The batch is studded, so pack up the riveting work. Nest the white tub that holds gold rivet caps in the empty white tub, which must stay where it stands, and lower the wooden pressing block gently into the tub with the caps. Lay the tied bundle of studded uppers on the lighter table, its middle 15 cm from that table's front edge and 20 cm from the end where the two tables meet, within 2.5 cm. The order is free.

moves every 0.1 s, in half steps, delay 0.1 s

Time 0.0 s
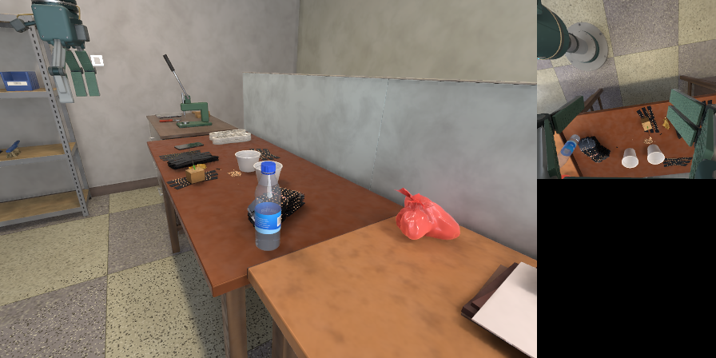C523 R369518436500600500470500595164e362364299

hold
R509502500
R524504504
R547506505500498500500
R571510507500496500500
R588512510500492500500
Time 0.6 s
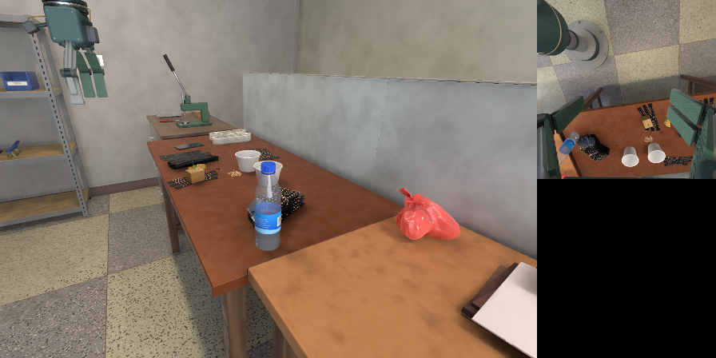C523 R376519437499600500469500595164e362364301

R599514510499490498500
R604516510500488496500
R605516512500488496500
R605516512499488494500
R606518514499488494500
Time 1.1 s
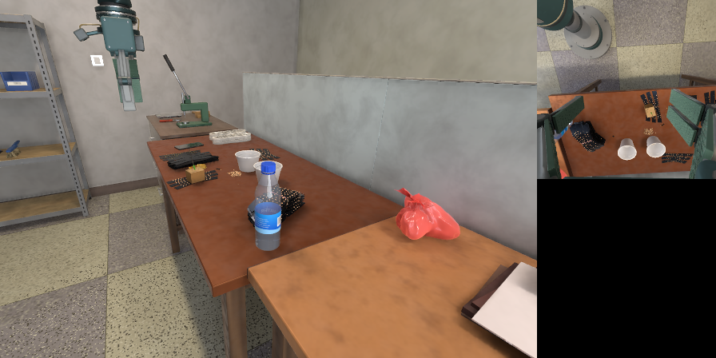C523 R404523440497600500459499591164e366364311

R605518517499490494500
R604520519500490496500
R599522524502488495500
R598526531501488493500
R590530546499488494500
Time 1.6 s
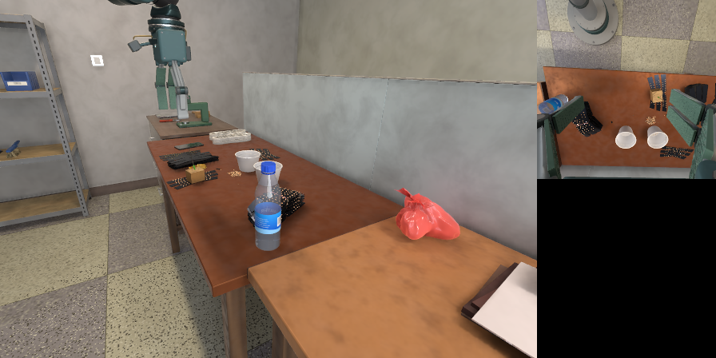C523 R432529446498600500449499586164e375367326

R580534561500488496500
R567536571500488496500
R558538580500488496500
R551540588502490495500
R545540589503490496500
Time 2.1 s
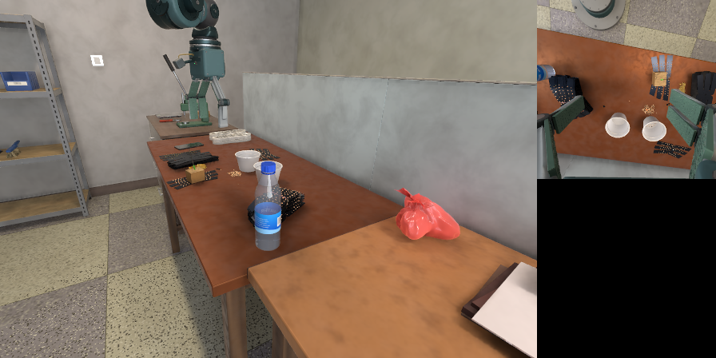C523 R452539465499600499439500579164e389375348

R540540592503490496500
R540542592
R537542591
R537544591
R532548591504498498500
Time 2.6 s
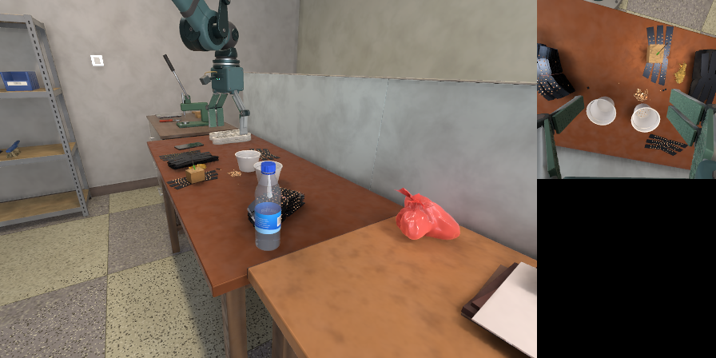C523 R463550489500600499435501576164e400389371

R532550589
R529550584
R525548572
R519540555
R512530537
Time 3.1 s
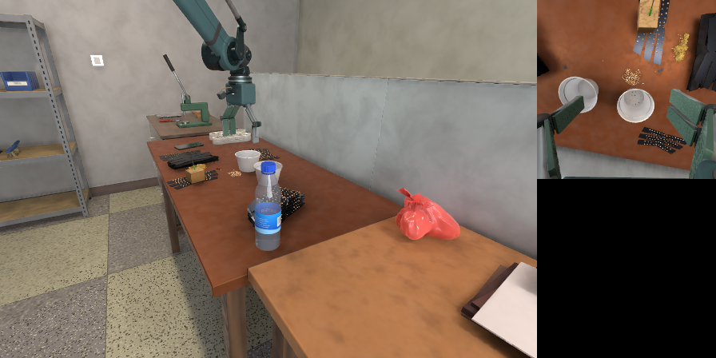C523 R472564511500600499435501576164e409406390

R504516521
R500506509
hold
hold
R504504512500500500463
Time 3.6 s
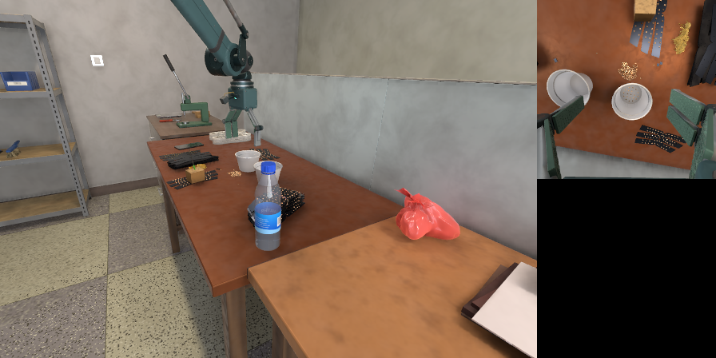C523 R473567515500600500435500576164e411410395

R510512524
R514530536
R515542539
R513546529
R507540514
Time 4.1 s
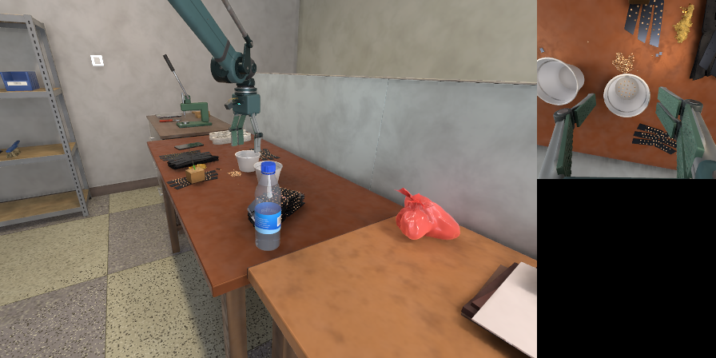C523 R476574523500600499435501576127e414418401

R501532506
R499524503
R499512498
hold
hold
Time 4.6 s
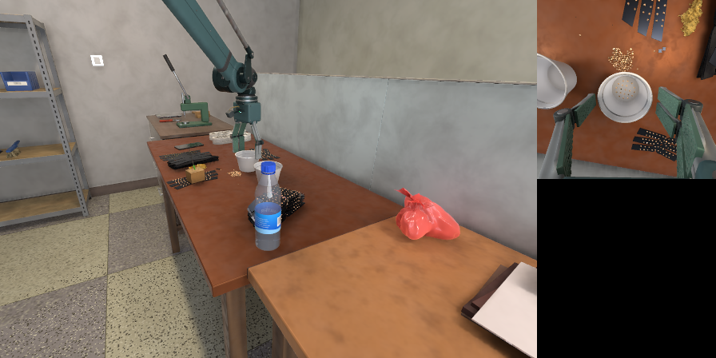C523 R476581524500600500435500576127e415423404

R500500500500500500471
hold
hold
hold
hold
hold
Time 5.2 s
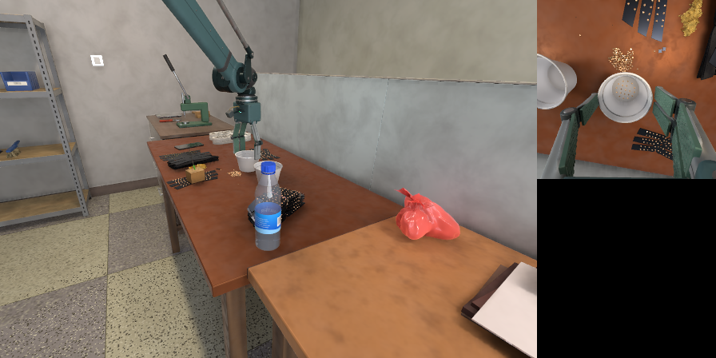C523 R476581524500600500435500576105e415423404

hold
hold
hold
hold
R500490500
R500476500
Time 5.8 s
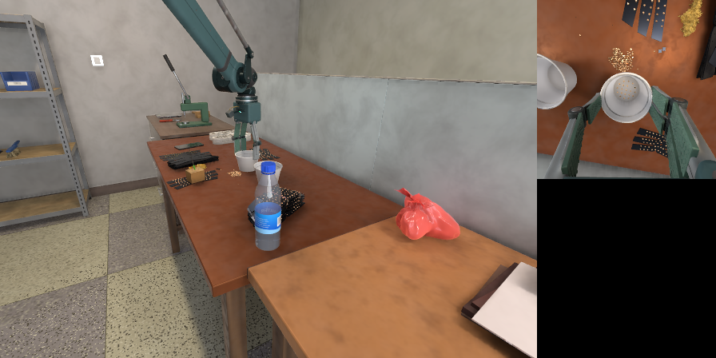C523 R476581524500600500435500576099e415423404

R500458500
R500446500
R500442500
R500448500
R500460500
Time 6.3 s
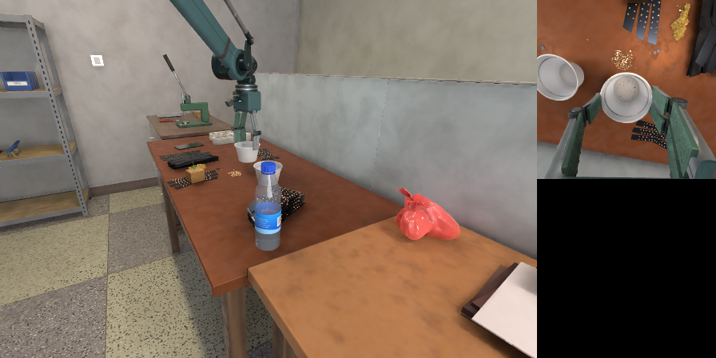C523 R476569524500600500435500576099e413418400

R500474500
R501490502
hold
hold
hold
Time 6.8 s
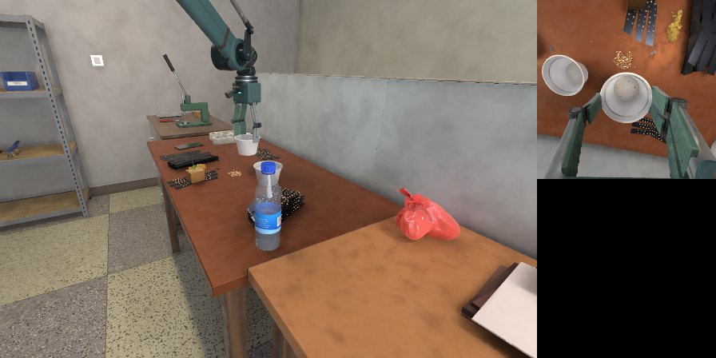C523 R476563524500600500435500576099e412415398

R505492488
R513484478
R523474461
R532468448
R540466428
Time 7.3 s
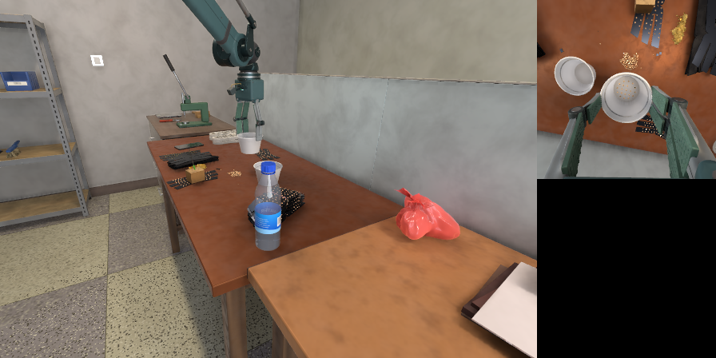C523 R480559518500600500435500576099e413411395

R546470418
R551480414
R551494414
R545516424
R537532439
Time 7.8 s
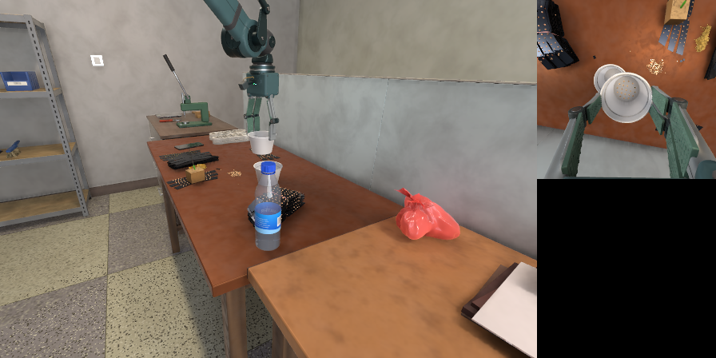C523 R493553495500600501435499576099e416401381

R524550459
R513558478
R507562492
R503560496
R498546501
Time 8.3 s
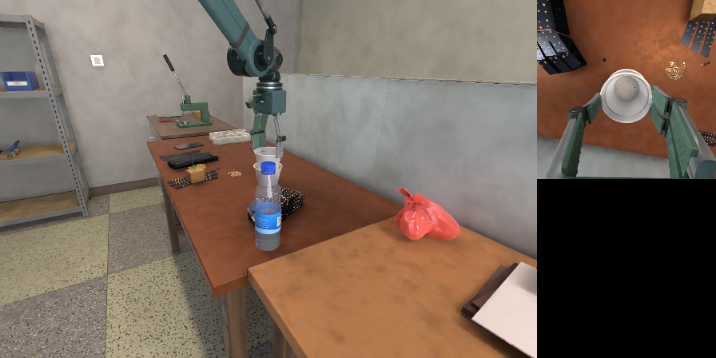C523 R498568487500600501435500576099e421404381

R498532501
R501524502
R500520500500500500529
R500512500
hold
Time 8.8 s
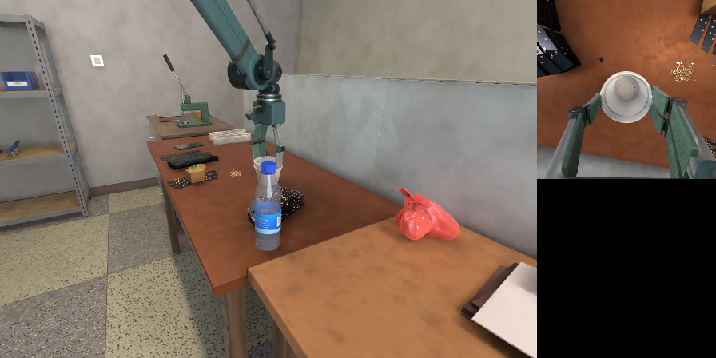C523 R498576487500600500435500576099e424408384

hold
hold
hold
hold
hold
R497488499
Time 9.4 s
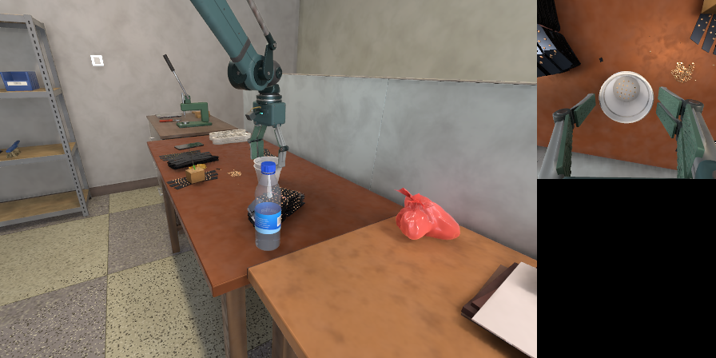C523 R498576487500600500435500576128e424409385

R491472500
R474460502
R456454506
R435456508
R418466510501500502468
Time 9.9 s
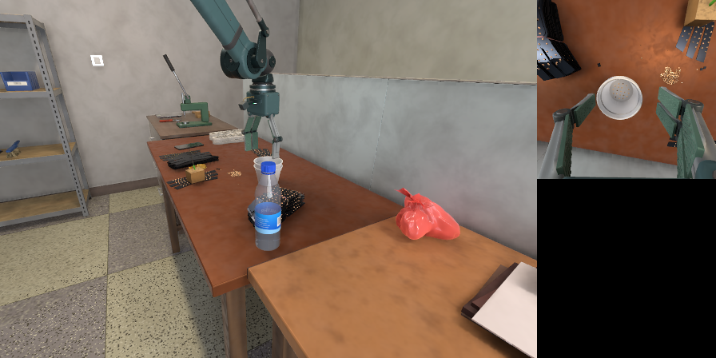C523 R491567488500600500435500576128e419404382

R407480511
R404492510
R404502510
R405508507499500503500
R406516509
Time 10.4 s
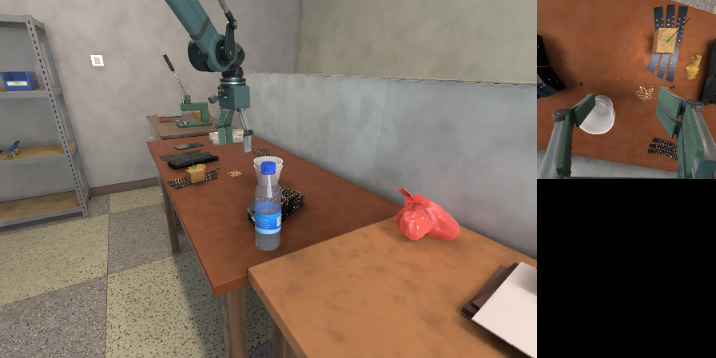C523 R465564490501600501435500576128e406396379

R409520506
R420522502
R435522499
R454518498
R470512499
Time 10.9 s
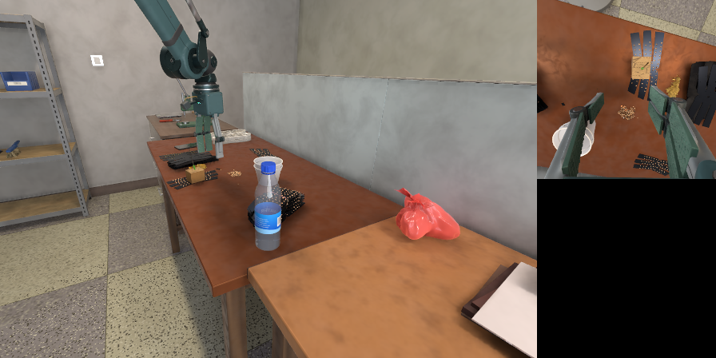C523 R443569491501600501435500576096e397394381

R486508498
hold
hold
hold
hold
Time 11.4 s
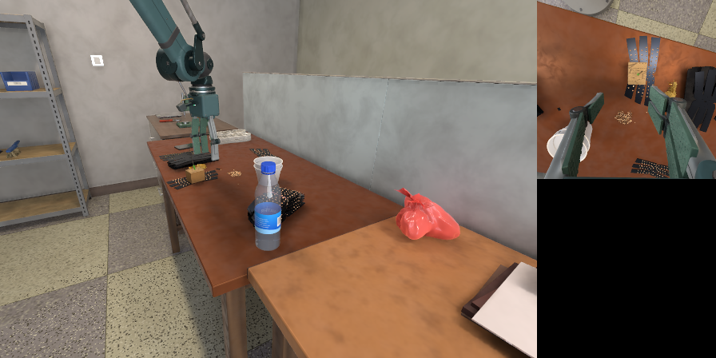C523 R440570491500600500435500576096e396394382

R486504498
R469512496
R451524491
R444536490
R454546494498500501500
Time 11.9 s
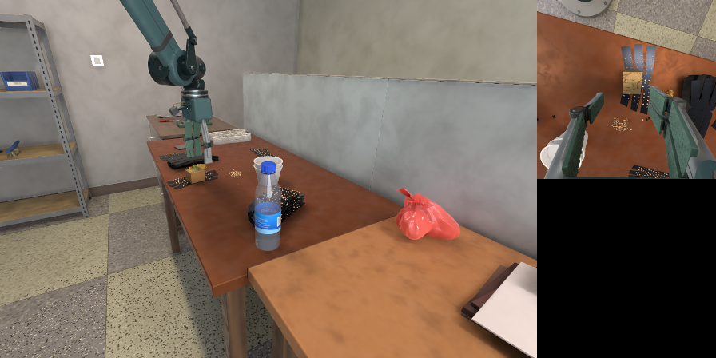C523 R432575489500600501435500576096e393394382

R476546496498500501460
R491538500499500503460
R497524499499500503460
R500512500
R500502500500500500460
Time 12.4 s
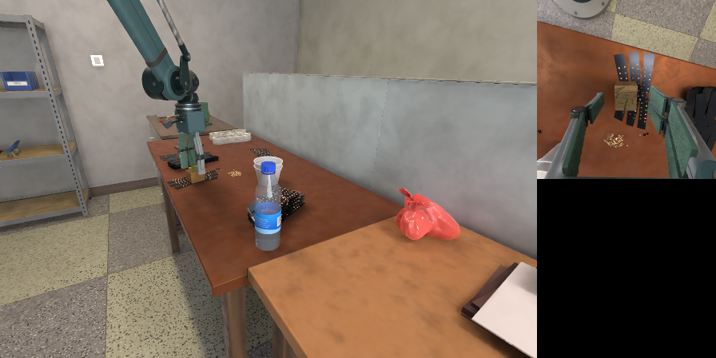C523 R427585489500600500435500576088e393398388

R500500500500500500462
hold
hold
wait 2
R500488500500500500490
R500474500
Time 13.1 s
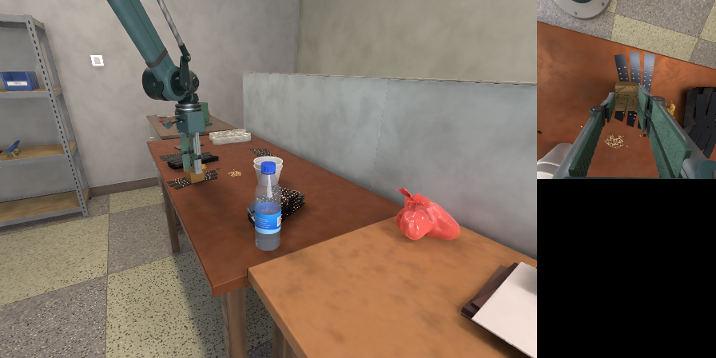C523 R427585488500600500435500576046e393399389

R500458500
R500452500
R500460500
R500472500
R500486500
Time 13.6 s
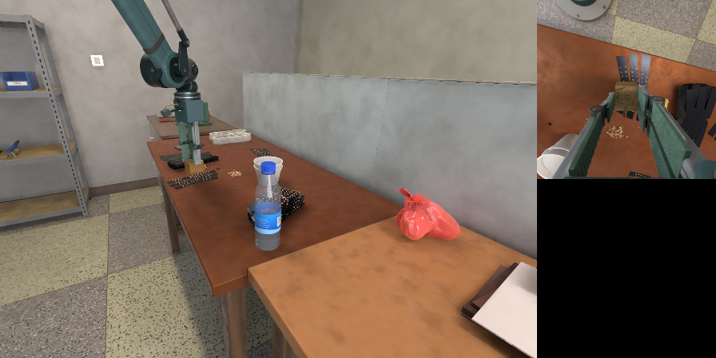C523 R427574488499600500435500576046e391393382

hold
hold
hold
R511490499
R526478498
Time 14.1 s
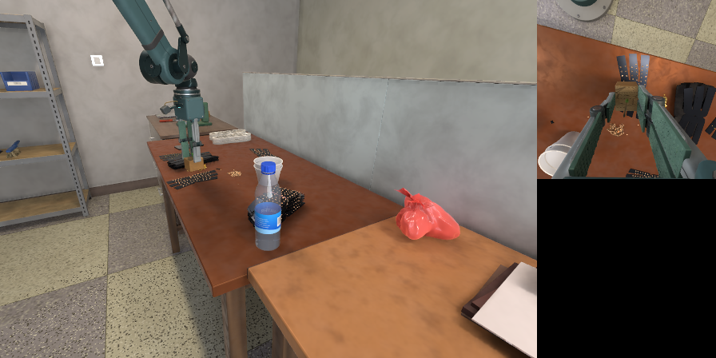C523 R427572488500600500435500576046e390393381

R546468497
R562462498
R577460497503500501500
R589460495505500502500
R596462494508500503500
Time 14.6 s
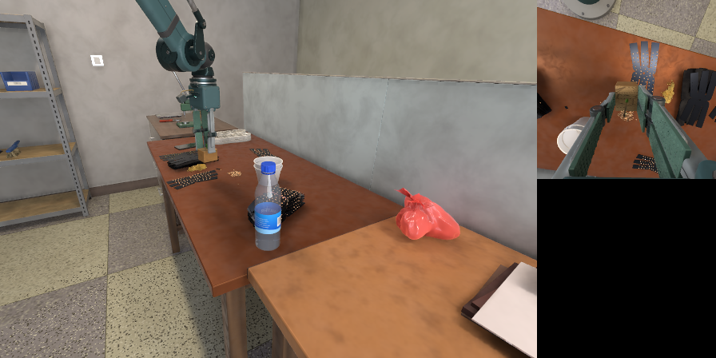C523 R444562488498600501435498576046e395390376

R595466497508500503500
R597470496508500503500
R597474496508500503500
R598480495507502501500
R599486497504502500500
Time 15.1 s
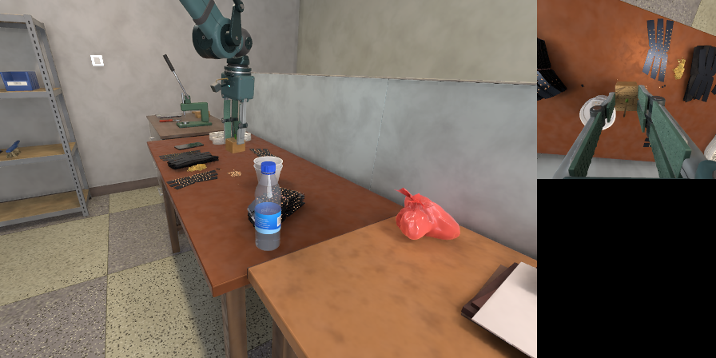C523 R471553487492599508435489575046e406391371

R597498496502500499500
R594512495
R580530498
R560544499
R536556500
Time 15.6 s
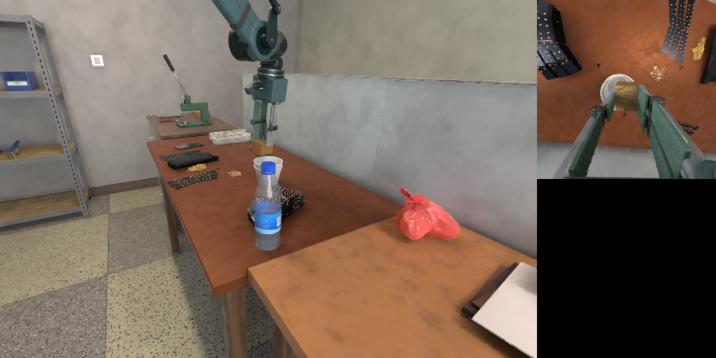C523 R496557486491599509435487575046e419398373

R518562500
R504558500
R500548500
R498538501
R500532500
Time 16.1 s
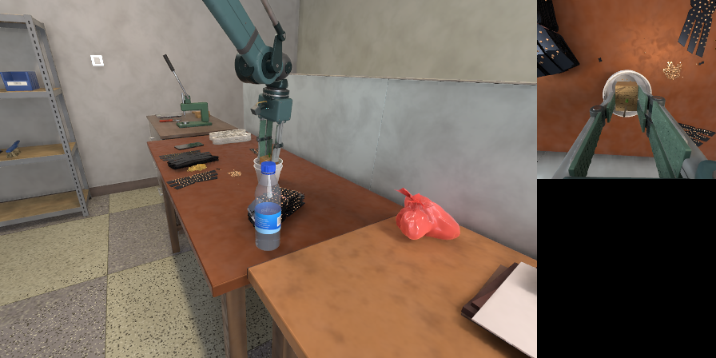C523 R499572486492599509435488575046e426405379

R500526500
R500520500
R500512500
hold
hold
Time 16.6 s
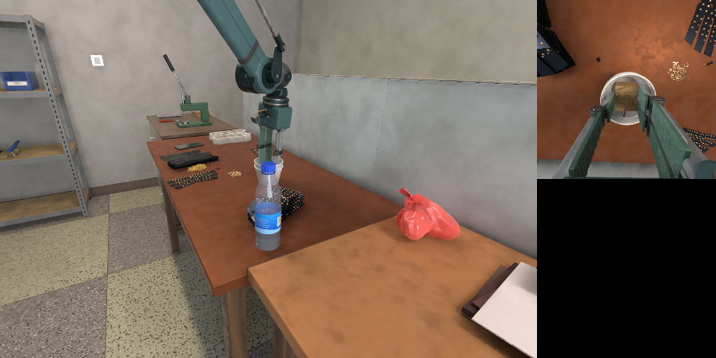C523 R499578486492599509435488575046e428409382

hold
R498502501
R498504501
R500506500
R500506500
R500500500
hold
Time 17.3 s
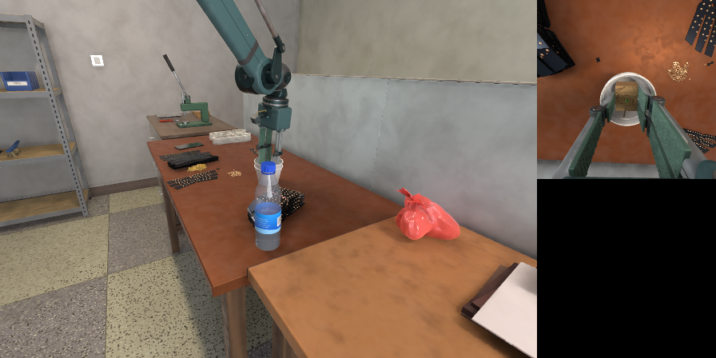C523 R499578486492599509435488575046e428409382

hold
hold
hold
hold
R500500500500500500510
R500500500500500500505
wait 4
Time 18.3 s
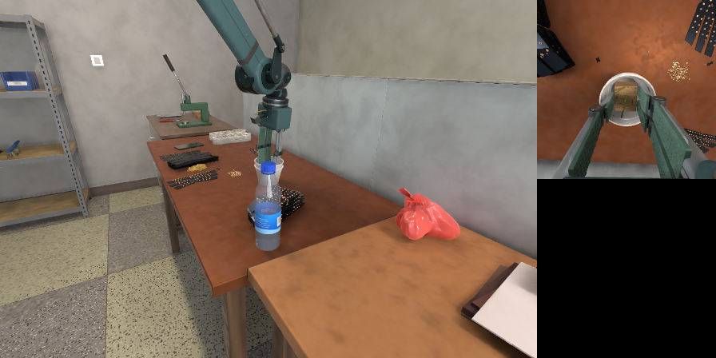C523 R499578486492599509435488575051e428409382

hold
R502500499
hold
hold
R500502500
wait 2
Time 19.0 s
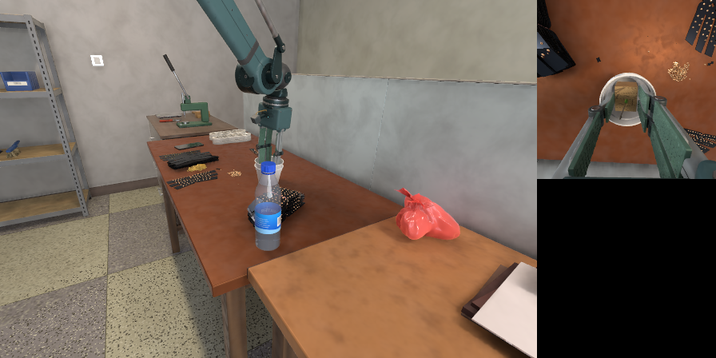C523 R499578486492599509435488575051e428409382

R501492497
R501482497
R503466496
R501452493500500500540
R491442478500500500540
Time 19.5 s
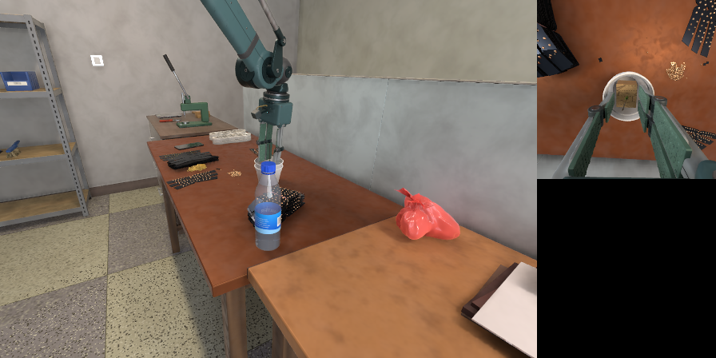C523 R500573485492599509435488575052e427407380

R480442461500500500540
R472450436499494498540
R473466415496488496540
R489488403494484492540
R507506398492480493528
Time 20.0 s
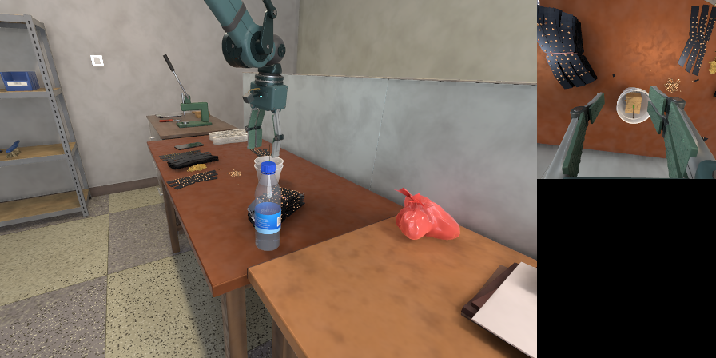C523 R494560468495600507430491571101e418394367

R520518398490480494500
R527526402490482494500
R529528411491488496500
R526526427
R518522446
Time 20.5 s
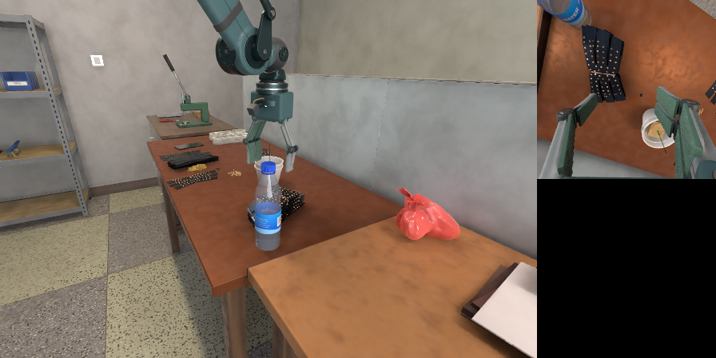C523 R500565442500600502420498560122e418388358

R512516465
R505508484
hold
hold
R500502500
